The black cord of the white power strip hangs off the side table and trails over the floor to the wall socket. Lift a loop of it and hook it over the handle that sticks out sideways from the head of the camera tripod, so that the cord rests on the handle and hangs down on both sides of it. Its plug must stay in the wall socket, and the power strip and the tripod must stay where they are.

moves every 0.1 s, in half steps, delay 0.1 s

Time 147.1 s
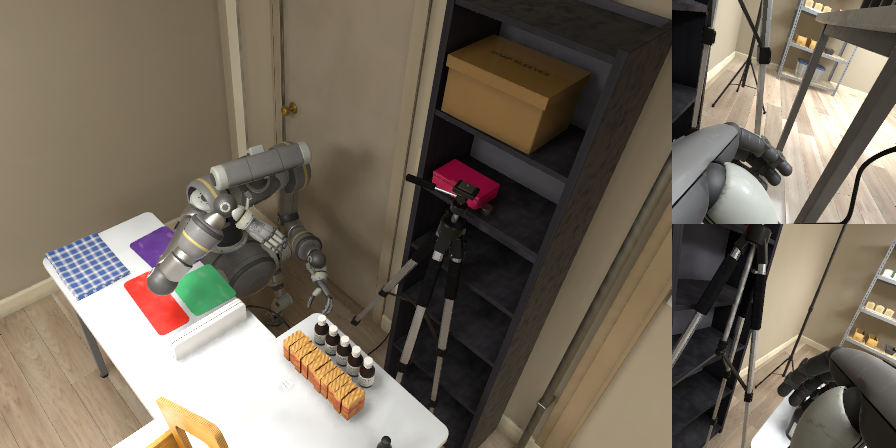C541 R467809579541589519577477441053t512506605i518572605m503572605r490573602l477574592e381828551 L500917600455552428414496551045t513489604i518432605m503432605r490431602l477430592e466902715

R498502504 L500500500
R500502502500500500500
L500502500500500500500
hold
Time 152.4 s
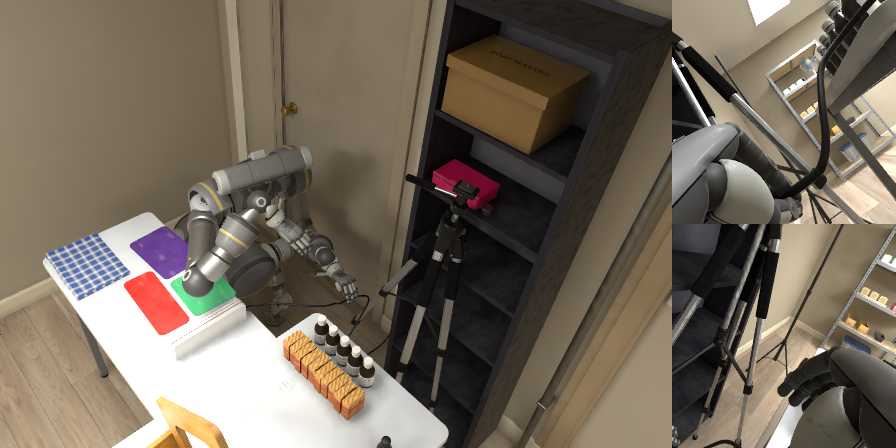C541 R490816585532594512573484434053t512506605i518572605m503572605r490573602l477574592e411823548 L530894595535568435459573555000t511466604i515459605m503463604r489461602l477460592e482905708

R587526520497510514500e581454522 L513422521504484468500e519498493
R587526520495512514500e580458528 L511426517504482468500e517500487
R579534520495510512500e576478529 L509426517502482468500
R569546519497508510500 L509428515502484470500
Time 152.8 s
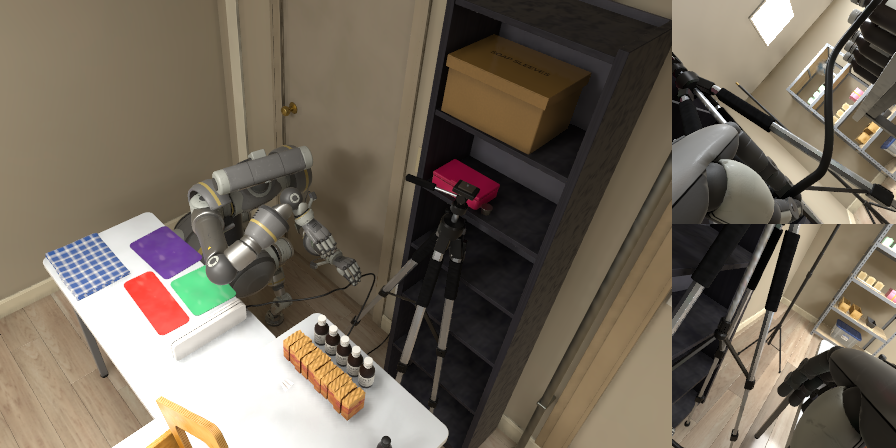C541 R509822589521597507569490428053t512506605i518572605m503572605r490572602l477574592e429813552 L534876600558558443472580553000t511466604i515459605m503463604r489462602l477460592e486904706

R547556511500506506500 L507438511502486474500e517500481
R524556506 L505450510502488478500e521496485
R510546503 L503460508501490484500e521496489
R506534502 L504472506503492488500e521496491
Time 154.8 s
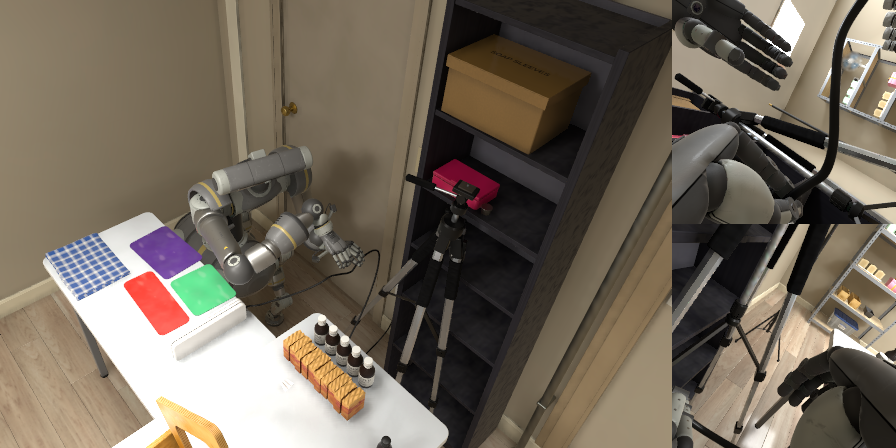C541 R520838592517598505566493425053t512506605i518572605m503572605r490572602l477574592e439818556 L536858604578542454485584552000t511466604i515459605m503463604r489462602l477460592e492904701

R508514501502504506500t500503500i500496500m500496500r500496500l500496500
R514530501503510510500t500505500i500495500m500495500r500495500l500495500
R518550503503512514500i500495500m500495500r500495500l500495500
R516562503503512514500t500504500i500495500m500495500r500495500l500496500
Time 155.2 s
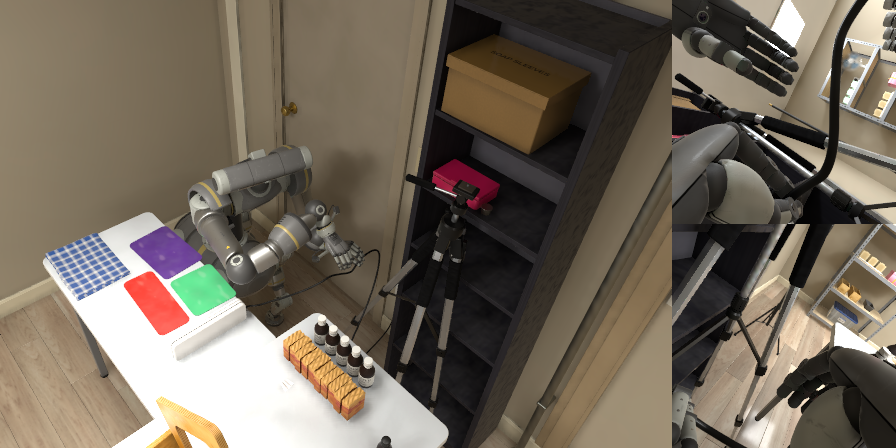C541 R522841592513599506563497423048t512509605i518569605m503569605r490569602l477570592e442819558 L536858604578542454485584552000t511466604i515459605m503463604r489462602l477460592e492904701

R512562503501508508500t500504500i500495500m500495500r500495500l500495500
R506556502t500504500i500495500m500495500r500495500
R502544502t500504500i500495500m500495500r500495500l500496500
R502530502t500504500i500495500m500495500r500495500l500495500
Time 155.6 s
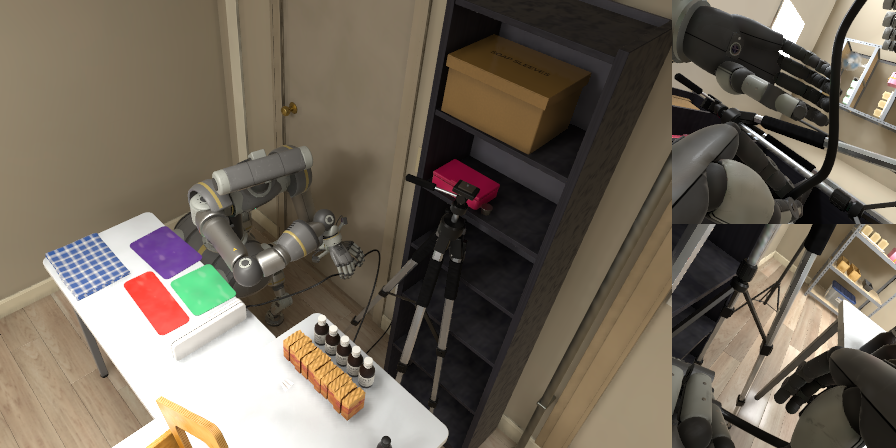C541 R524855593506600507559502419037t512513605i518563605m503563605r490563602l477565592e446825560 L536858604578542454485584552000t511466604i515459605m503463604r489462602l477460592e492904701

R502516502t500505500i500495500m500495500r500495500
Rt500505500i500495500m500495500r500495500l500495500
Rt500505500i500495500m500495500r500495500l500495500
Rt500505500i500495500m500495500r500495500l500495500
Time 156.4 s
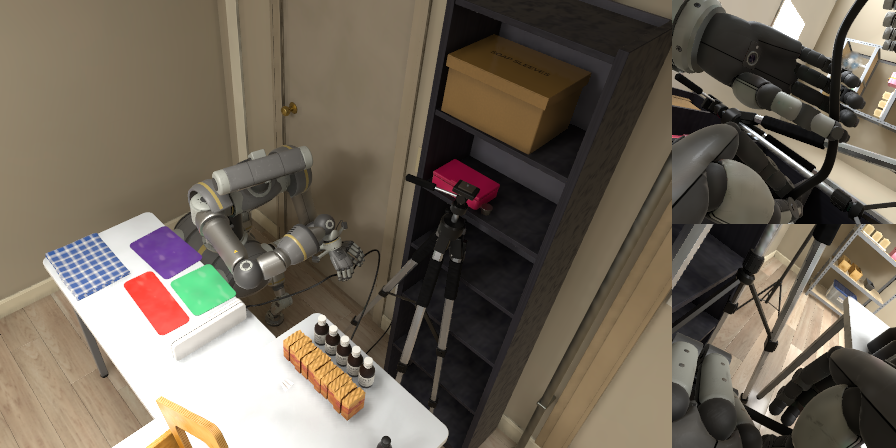C541 R525859593507600507559502419014t513524605i518551605m504551605r490551602l477553592e446827560 L536858604578542454485584552000t511466604i515459605m503463604r489462602l477460592e492904701

Rt500506500i500494500m500495500r500494500l500495500
Rt500506500i500494500m500495500r500494500l500495500
Rt500507500i500493499m500495500r500494500l500495500
Rt500509499i500493498m500495500r500494500l500495500
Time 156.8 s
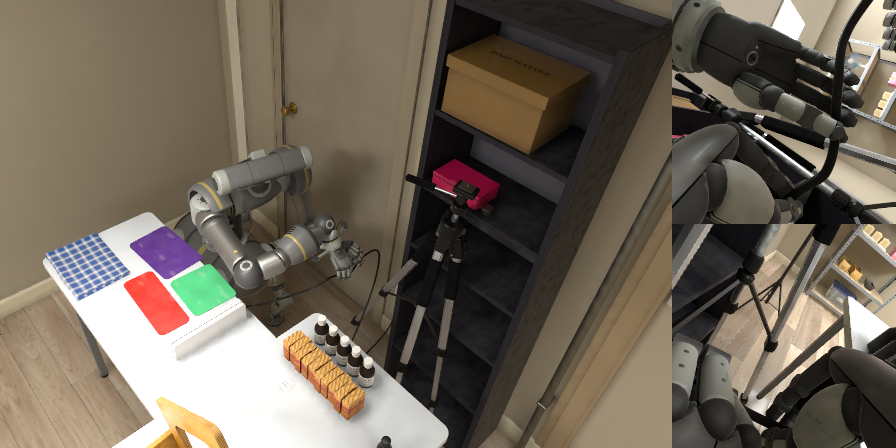C541 R525859593507600507559502419005t513528605i518546606m503545605r490544603l477547592e446827560 L536858604578542454485584552000t511466604i515459605m503463604r489462602l477460592e492904701

Rt500505498i500497499m500494499l500494500
Rt500511497i499493498m500496498
Rt501519494i499489496m500495497
Rt502526491i498486495m501494497
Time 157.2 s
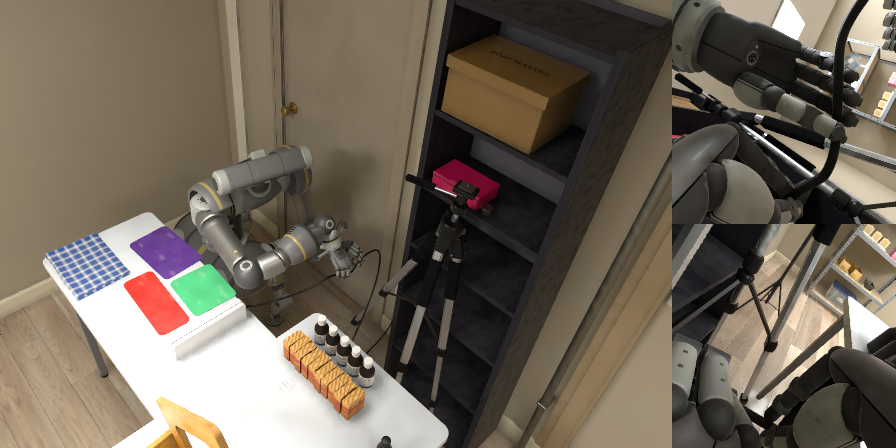C541 R525859593507600507559502419003t513528606i518545606m503542606r490539603l476541592e446827560 L537858604578542454485584552000t511466604i515459605m503463604r489462602l477460592e492904701

Rt502526490i498485494m501494496
hold
hold
hold
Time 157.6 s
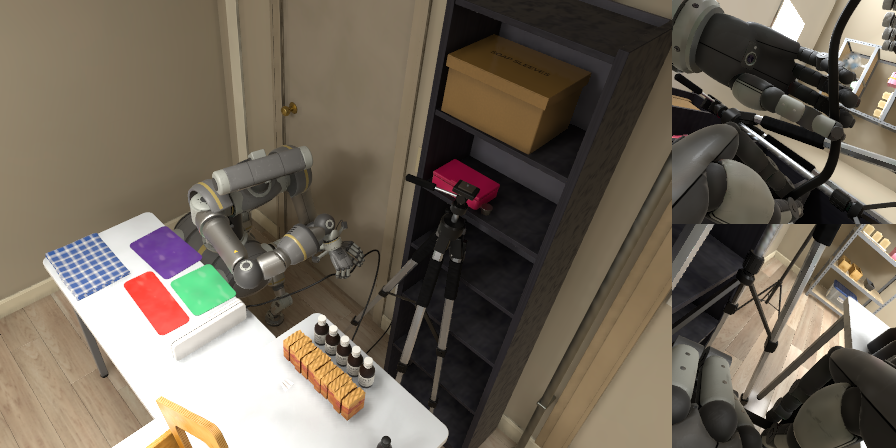C541 R525859593507600507559502419002t512529606i516545606m503543606r490538603l476540592e446827560 L536858604578542454485584552000t511466604i515459605m503463604r489461602l477460592e492904701

hold
hold
hold
hold
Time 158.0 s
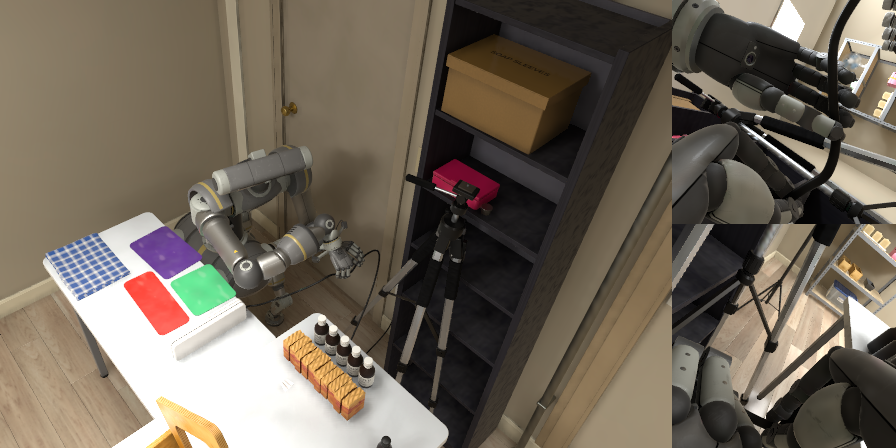C541 R525859593507600507559502419002t512529606i516545606m503543606r490538603l477540592e446827560 L536858604578542454485584552000t512466604i515459605m503462604r489461602l477460592e492904701

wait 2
Lt502490496i502506498m500498500r499495501l498495501
Lt501508500i502492501m500483502r498482502l497483502
Lt501524501i502471502m499469502r499471501l499471501
Lt500525500i501469500m500474501r501476499l502474499
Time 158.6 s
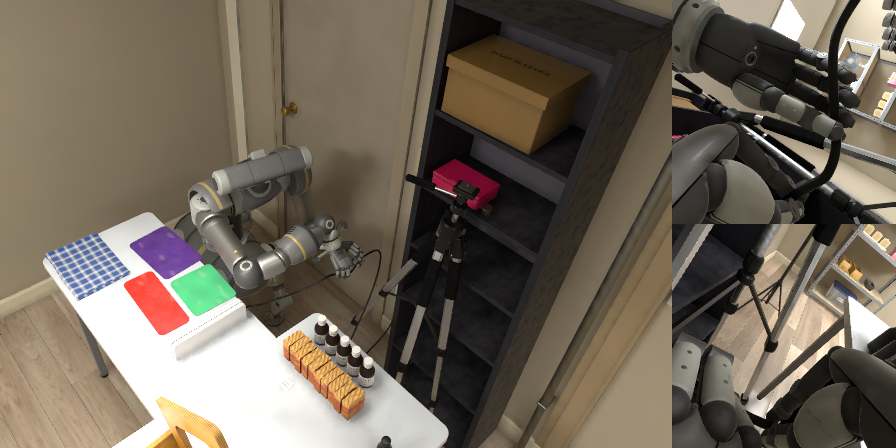C541 R525859593507600507559502419002t512529606i516545606m503543606r490538603l477540592e446827560 L536858604578542454485584552000t512469604i517459605m502458605r488456603l475454593e492904701

Lt499523499m501485499r501483498l503483498
Lt499515498m501491499r502491498l502493498
Lt498510498l501496499
Lt498505499r501498500l500497499
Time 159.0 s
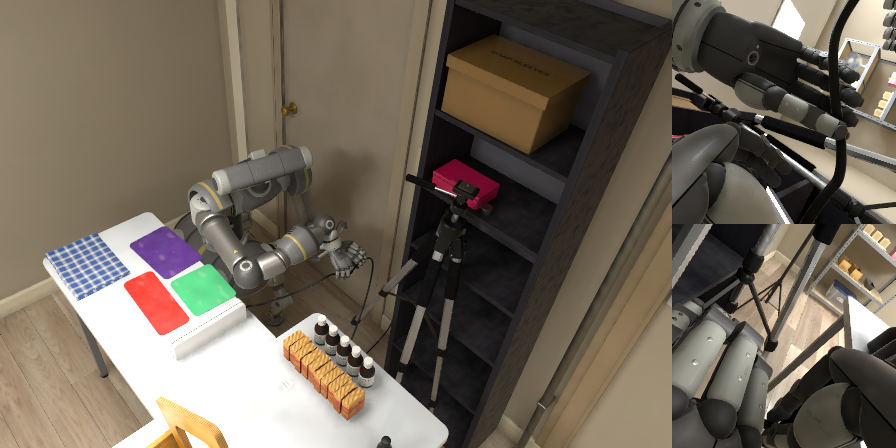C541 R524859593507600507559502419002t512529606i516545606m503543605r490538603l477540592e446827560 L536858604579542454485584552054t514497604i518429605m503432606r489429602l476427592e492904701

Lt498501499
Lt498498500
Lt498496500e486504495
Lt498495501e469506490
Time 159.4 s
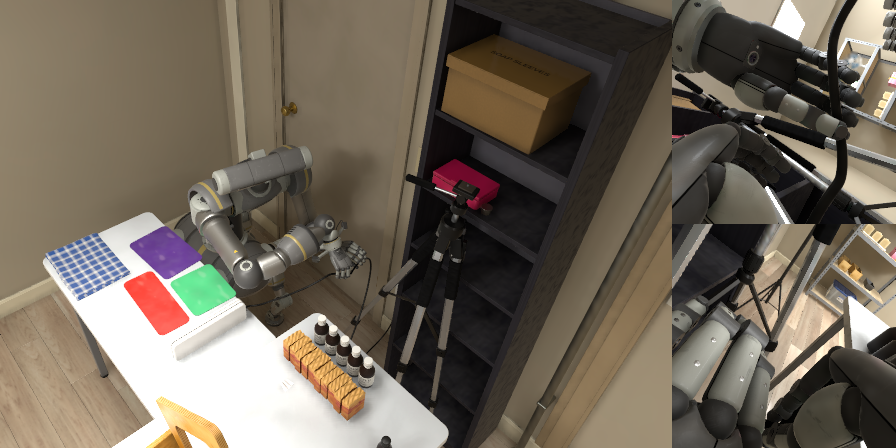C541 R524859593507600507559502419002t512529606i516545606m503543605r490538603l477540592e446827560 L536858604579542454485584552060t513501603i518428605m503428605r490427602l477425592e492904701

Lt499495501e459508487
L487494507t499495501
L467486518
L456496521496504506500t500496500
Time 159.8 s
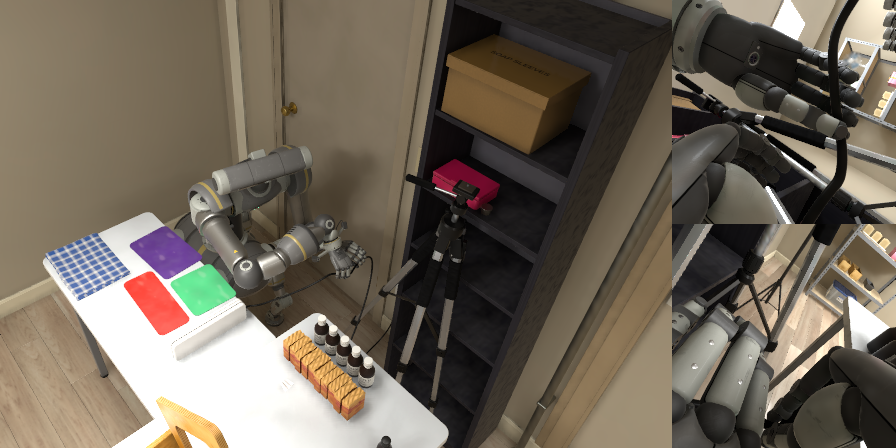C541 R524859593507600507559502419002t512529606i516545606m503543605r490538603l477540592e446827560 L536857605579542454485584552056t511496604i518428605m503428605r490427602l477425592e485905699

L459516519489510517500t501496500
L467534512484514523500t501496500
L471544508482516525500t501499500
L473550506482518527500t501501500
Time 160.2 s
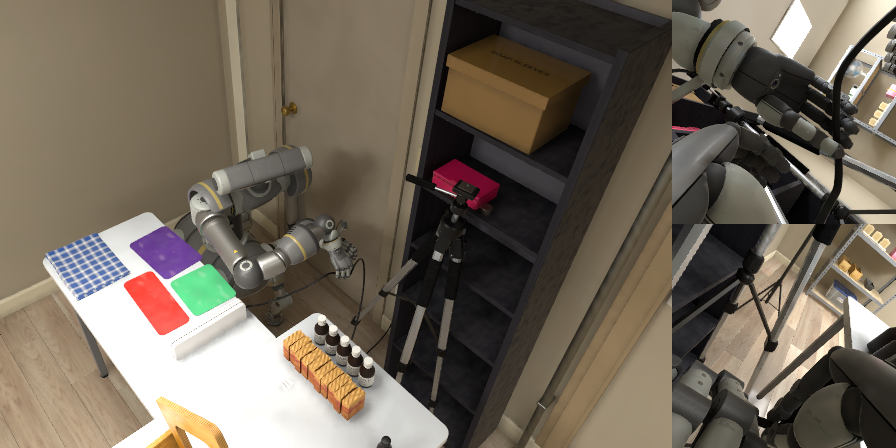C541 R524859593507600507559502419002t512530606i516546606m503542605r490538603l477540592e446827560 L527860608571546446480586547052t512492604i518428605m503428605r490427602l477425592e476906706

L473550506482518529500
L473550506482516527500
L473550506482516527500
L475550506482518527500
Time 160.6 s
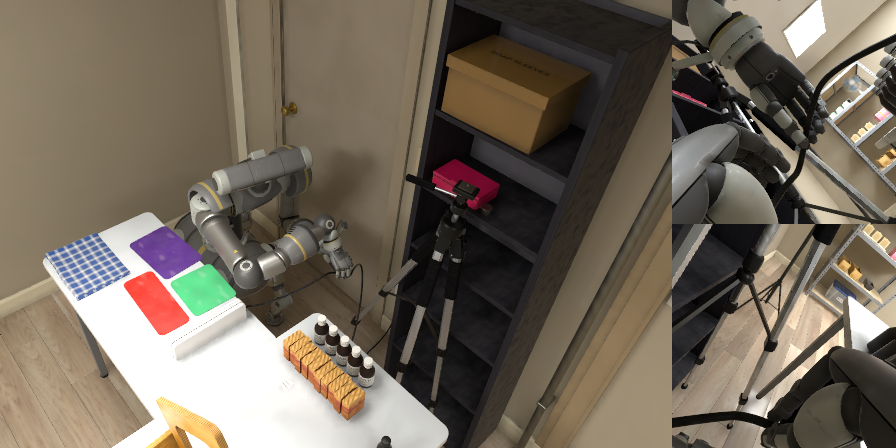C541 R524859593507600507559502419002t512530606i515546606m503542605r490538603l477540592e446827560 L520871609552550431467586538053t513493604i518428605m503428605r490427602l477425592e466904715

R500500500 L480552505482516527500
L484552505482516527500
L488552505482516527500
L494546506484514529500
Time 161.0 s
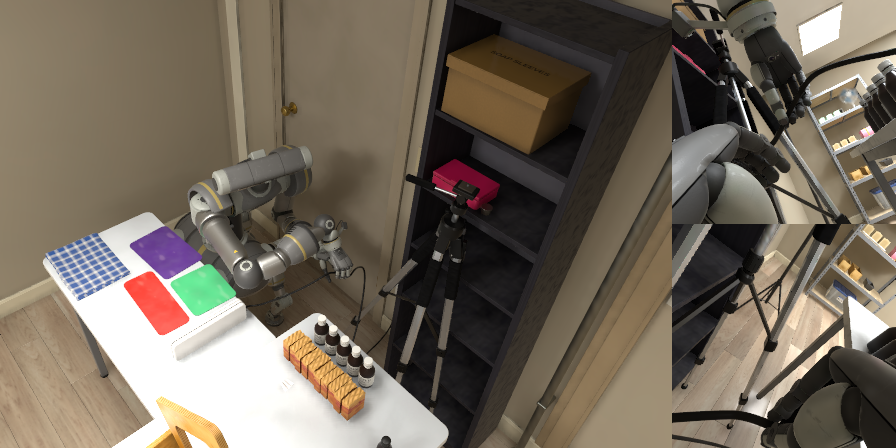C541 R524859593507600507559502419002t512530606i515546606m503542605r490538603l477540592e446827560 L515882610532548419454583531053t513493604i518428605m503428605r490427602l477425592e459901722

L498536504490508533500
L502532502493504536500
L504530502493504536500
L506530502494504534500
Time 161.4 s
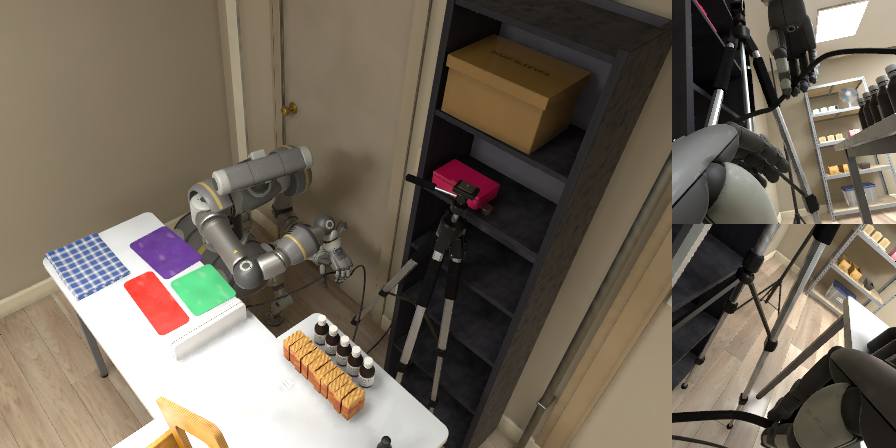C541 R524859593507600507559502419002t512530606i515546606m503542605r490538603l477540592e446827560 L513891611515546412436572527053t513493604i518428605m503428605r490427602l477425592e459899725

L510530503494504534500
L510532501493504536500
L510532501493504536500
L512532501493504536500
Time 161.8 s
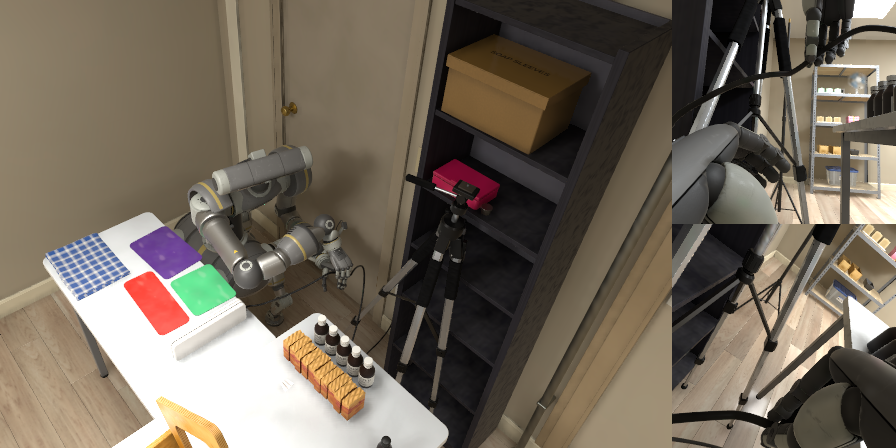C541 R524859593507600507559502419002t512530606i515546606m503542605r490538603l477540592e446827560 L515898611499543410420554526053t513493604i518428605m503428605r490427602l477425592e463899727

L512530501491504535500
L512532501491504535500
L512532499493504536500
L512532497494502534500
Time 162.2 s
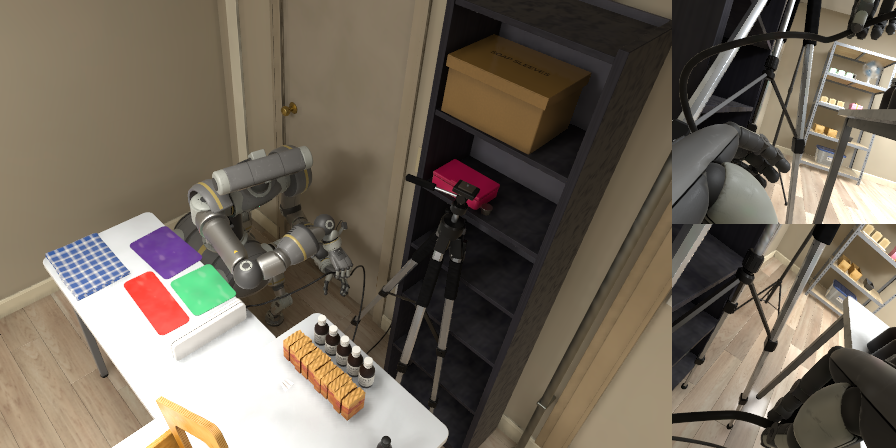C541 R524859593507600507559502419002t512530606i515546606m503542605r490538603l477540592e446827560 L517905611485536408409532527053t513493604i518428605m503428605r490427602l477425592e469899729

L512534497492502533500
L512542495488498533500
L515550491484494531500
L515552487482492529500
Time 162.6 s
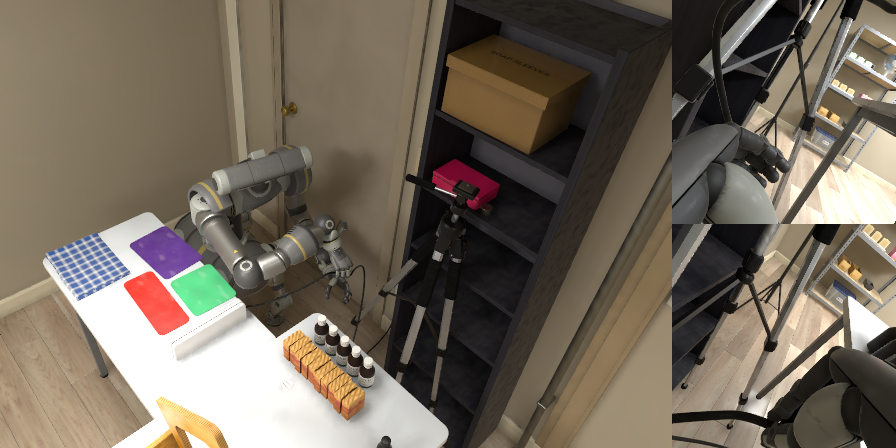C541 R524859593507600507559502419002t512530606i515546606m503542605r490538603l477540592e446827560 L519913610477524406404509526053t513493604i518428605m503428605r490427602l477425592e475900728

L515552485482490529500
L515552483482490529500
L513554481482490531500
L515552481482490531500
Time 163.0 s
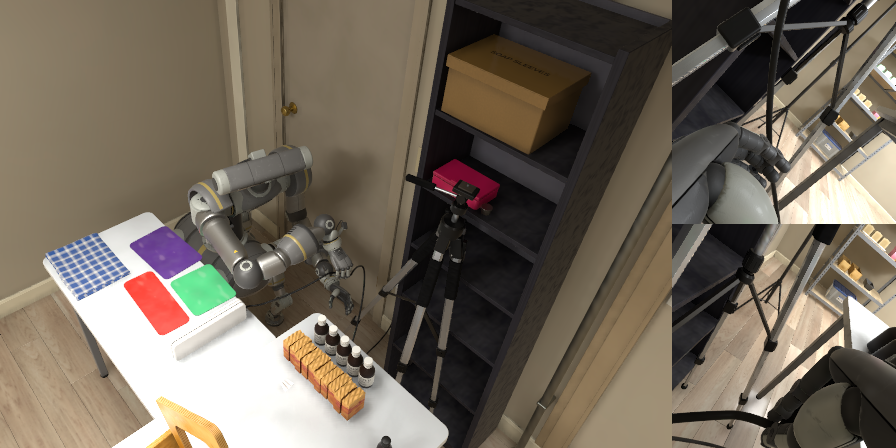C541 R524859593507600507559502419002t512530606i515546606m503542605r490538603l477540592e446827560 L523924607480505402402490519053t513493604i518428605m503428605r490427602l477425592e475902722

L515552481482490529500
L513552481482490529500
L513552481482490531500
L513552481484490531500
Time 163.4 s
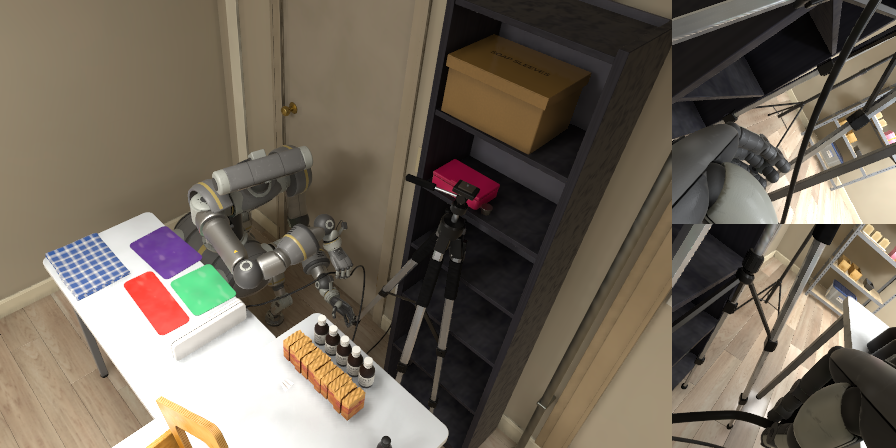C541 R524859593507600507559502419002t512530606i515546606m503542605r490538603l477540592e446827560 L526935602489487402406470515053t513493604i518428605m503428605r490427602l477425592e478904713

L513552481484490529500
L511546483484490527500
L511540487486492523500
L509532489489494517500
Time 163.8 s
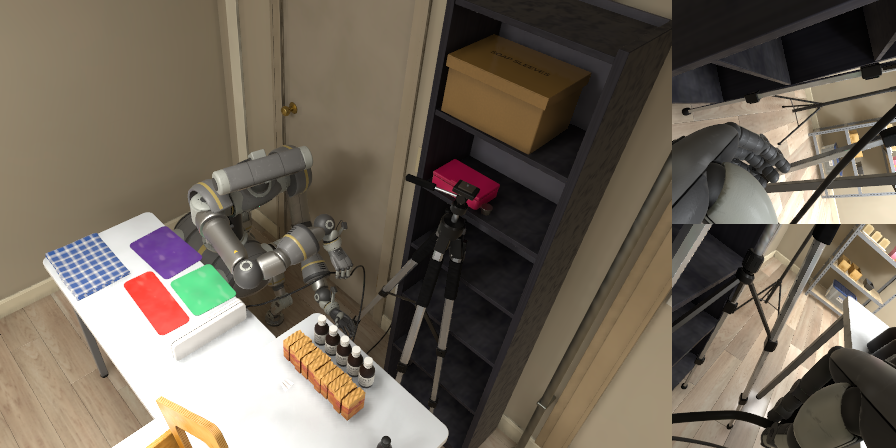C541 R524859593507600507559502419002t512530606i515546606m503542605r490538603l477540592e446827560 L530945598501472404413452513053t513493604i518428605m503428605r490427602l477425592e482905702

L507522490493496514500
L502512494495498508500
hold
L500502500
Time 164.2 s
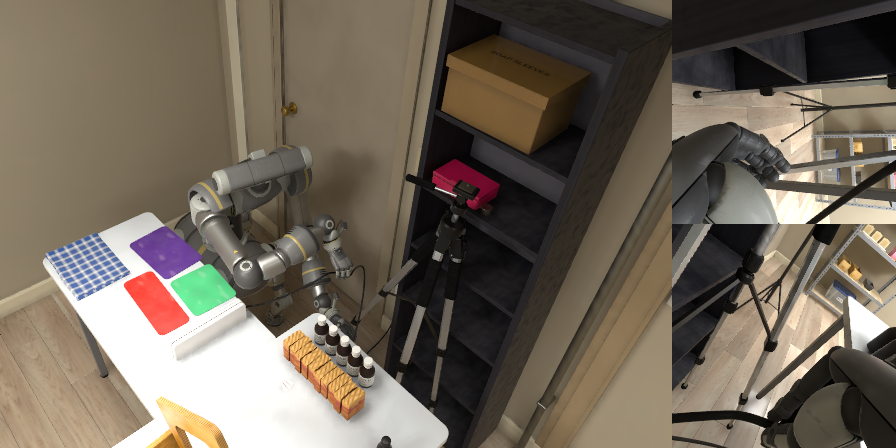C541 R524859593507600507559502419002t512530606i515546606m503542605r490538603l477540592e446827560 L531950596507466406418444514053t513493604i518428605m503428605r490427602l477425592e485905696

hold
Lt500499500i500501500l500499500
L500498496502496500500t500495500i500504500m500504500r500504500l500503500
L501494488502488500500t500494500i500506500m500505500r500505500l500504500
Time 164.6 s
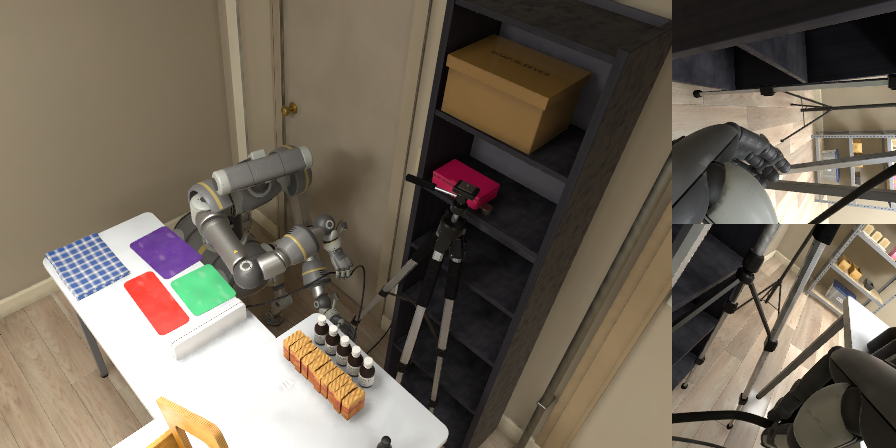C541 R524859593507600507559502419002t512530606i515546606m503542605r490538603l477540592e446827560 L531951596507467406418444514052t513493604i518429605m503428605r490427602l477425592e485905696

L502492476502482500500t500494500i500506500m500505500r500505500l500504500
L502492466502478498500t500496500i500505500m500505499r500505500l500504500
L502496450502484498500t500496500i500505500m500505500r500505500l500504500
L499502436502492500500t500497500i500504500m500505500r500505500l500504500e515488427
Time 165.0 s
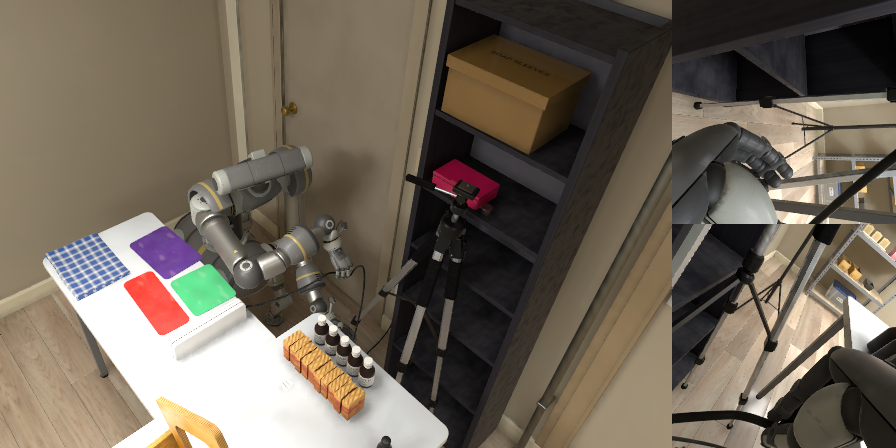C541 R524859593507600507559502419002t512530606i515546606m503542605r490538603l477540592e446827560 L532949590520468407417444502039t513486604i518436605m503434605r490434602l477431592e478906689

L501506434t500496500i500504500m500505500r500505500l500504500e535482428
L500508442i500504500m500505500r500505500l500504500e533480430
L499506454t500496500i500504500m500505500r500505500l500504500e524480440
L500502466i500504500m500505500r500505500l500504500e517482453
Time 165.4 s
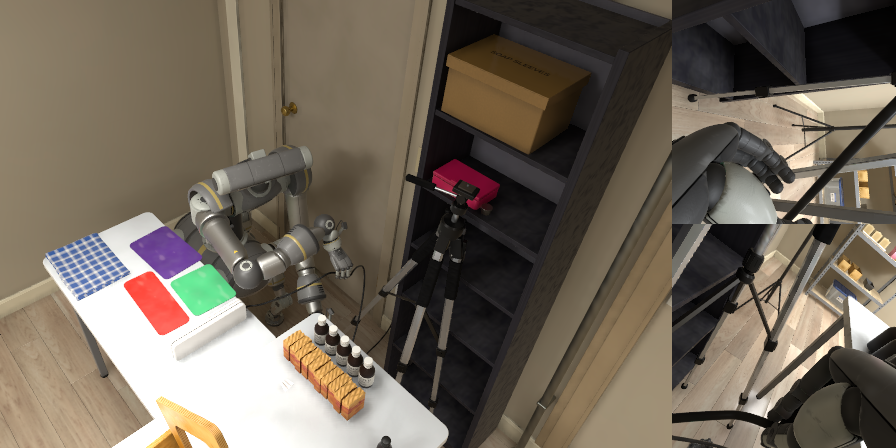C541 R524859593507600507559502419002t512530606i515546606m503542605r490538603l477540592e446827560 L532951577522468408417444500029t513482604i517441605m503441605r490440602l477436592e483902673

L501500482t500496500i500504500m500505500r500505500l500504500e512486471
L501500492t500496500i500504500m500505500r500505500l500504500e505494488
Lt500496500i500504500m500505500r500506500l500505500e500500498
Lt500496500i500504500m500505500r500506500l500505500
